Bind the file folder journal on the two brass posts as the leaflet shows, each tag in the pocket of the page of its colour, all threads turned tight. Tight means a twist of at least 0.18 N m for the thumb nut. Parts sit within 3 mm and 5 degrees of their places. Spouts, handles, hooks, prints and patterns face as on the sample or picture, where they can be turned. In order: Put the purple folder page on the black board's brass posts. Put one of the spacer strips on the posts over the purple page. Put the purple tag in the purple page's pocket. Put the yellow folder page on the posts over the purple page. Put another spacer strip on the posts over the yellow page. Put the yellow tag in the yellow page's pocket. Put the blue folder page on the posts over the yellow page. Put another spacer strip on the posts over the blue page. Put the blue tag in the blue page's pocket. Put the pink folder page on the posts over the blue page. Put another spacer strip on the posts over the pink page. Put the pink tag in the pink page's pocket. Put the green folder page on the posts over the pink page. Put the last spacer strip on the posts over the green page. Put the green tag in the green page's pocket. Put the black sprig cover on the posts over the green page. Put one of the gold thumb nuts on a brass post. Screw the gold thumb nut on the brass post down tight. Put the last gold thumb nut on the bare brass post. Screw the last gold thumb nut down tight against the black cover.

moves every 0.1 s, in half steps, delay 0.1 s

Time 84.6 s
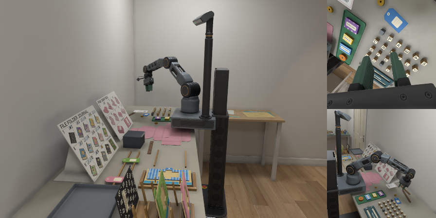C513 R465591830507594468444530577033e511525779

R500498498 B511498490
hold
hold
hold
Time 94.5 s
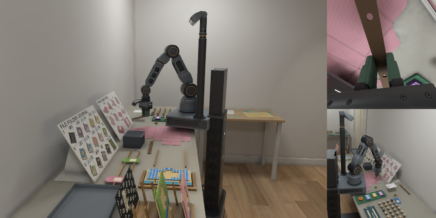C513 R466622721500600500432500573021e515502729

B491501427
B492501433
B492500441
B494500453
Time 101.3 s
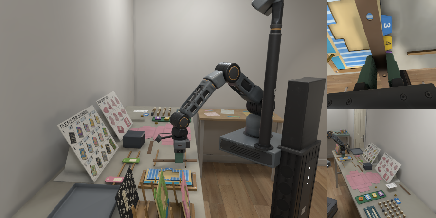C513 R517629527500600500501500600021e576531560

R467506422501508502500
R478504448499506503500
R489500474
R496500493
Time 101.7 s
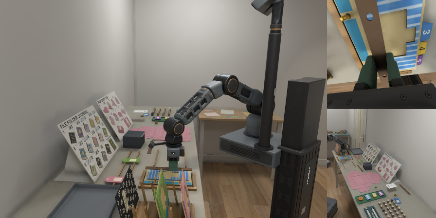C513 R511630512500600500507500600021e573541554

hold
hold
R499500487
R498502473
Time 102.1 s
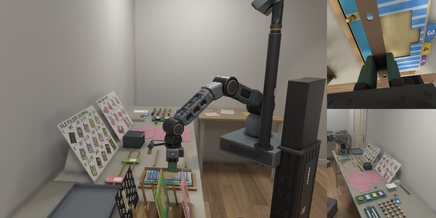C513 R511630511499600500507500600021e573542554

R498504459
R499506456
R500512469
R498518489
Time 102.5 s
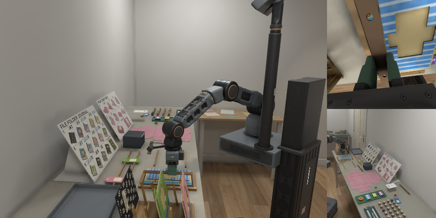C513 R510631503499600500507500600021e573549550

R500518500
R501518502
R500512500
hold
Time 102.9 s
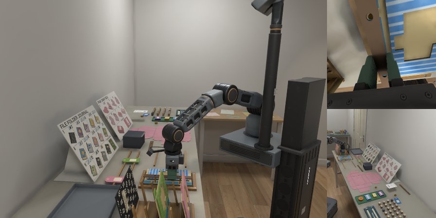C513 R510635503500600500507500600021e572551549

hold
R500508500506500499500
R500518500515500498500
R500526500518500499500
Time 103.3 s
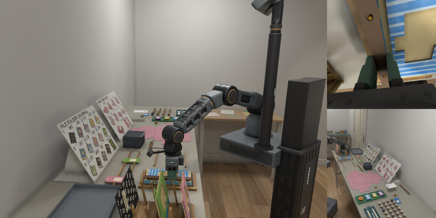C513 R510637503500600503507497600021e572555548

R500522500516500500500
R500524500510500501500
hold
hold
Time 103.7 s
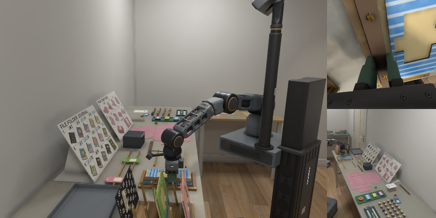C513 R510639502501599513507487599021e572561546

R500500500500500500500
hold
hold
R500498500500500500510
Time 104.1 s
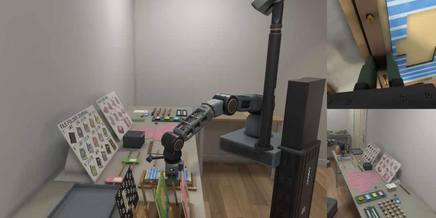C513 R510641502501599513507487599021e572562546

R501498502500500500509
hold
hold
hold
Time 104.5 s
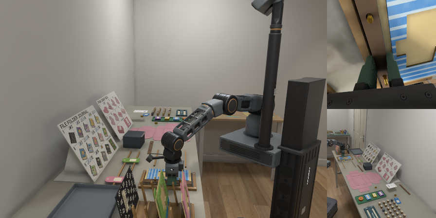C513 R510641503501599513507487599021e572561546

hold
hold
hold
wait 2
R500482500
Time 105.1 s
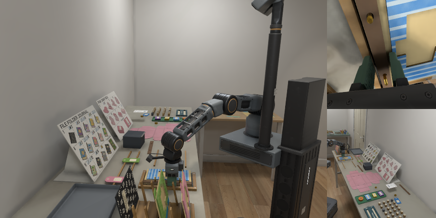C513 R510641503501599513507487599030e572561546

R499462505500498500530
R493448530497484499500
R486446558497470499500
R481450581497458499500
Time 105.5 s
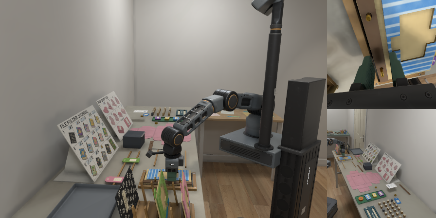C513 R509633507500599512499488599030e572550550

R479460592496452498500
R476466596498450497500
R476468596498450497500
R478468595496448498500
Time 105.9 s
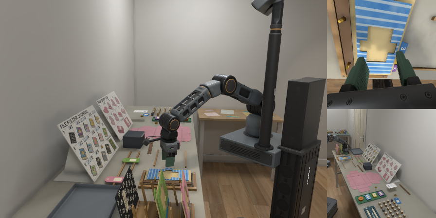C513 R504624526497600510465490593060e572536561

R476466596497448499500
R477468593497450499500
R478470588497454499500
R483476569499464498500
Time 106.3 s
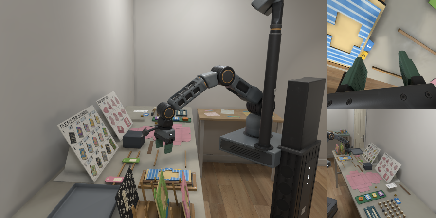C513 R499617546495600505433493574060e572528572

R489484547499474498500
R495492522499486498500
hold
hold
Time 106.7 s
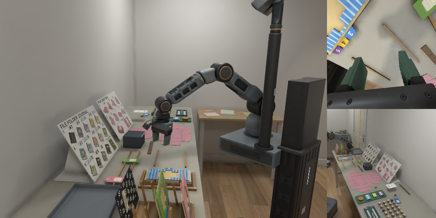C513 R497614555495600503422494562060e572527576

hold
hold
B501500499
B507500492
